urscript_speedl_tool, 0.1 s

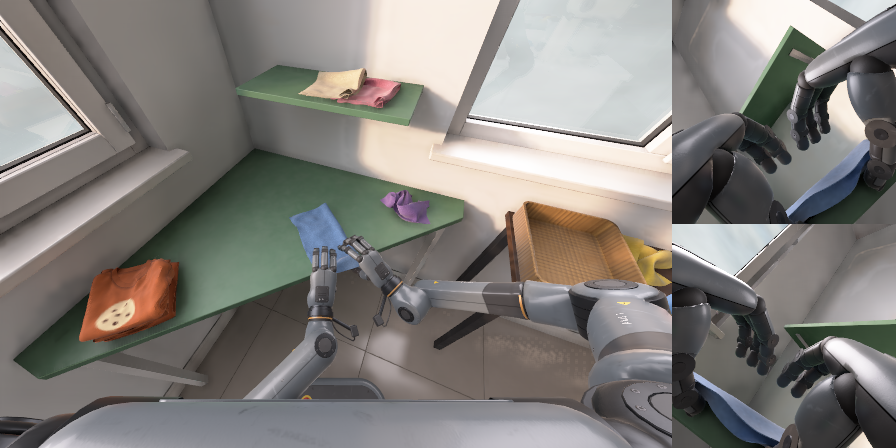R 37 586 356, -60 47 64, -31 -88 36, 64, tips 17 5 124, 27 86 125, 6 86 124, -16 88 121. L -24 584 331, -5 47 88, -7 88 -47, 61, tips 17 -8 123, 27 -84 125, 6 -86 124, -16 -85 121. Base. Head 0 50. Camera 1398, 0 77 64, 100 0 0

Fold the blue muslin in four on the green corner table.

speedl(in_tool([0.002, -0.004, -0.008, 0.00, 0.00, 0.00]), a=5) # right
rq_move(104) # right
set_thumb([0.000, 0.010, 0.000]) # right
set_index([-0.002, -0.017, 0.000]) # right
set_middle([0.000, -0.016, 0.000]) # right
set_ring([0.001, -0.013, 0.000]) # right
speedl(in_tool([0.000, 0.005, -0.008, 0.00, 0.00, 0.00]), a=5) # left
rq_move(116) # left
set_thumb([0.000, -0.016, 0.000]) # left
set_index([0.003, 0.021, 0.000]) # left
set_middle([0.000, 0.016, 0.000]) # left
set_ring([0.001, 0.016, 0.000]) # left
set_base([0.000, 0.000, 0.00])
set_head([0.00, 0.00])
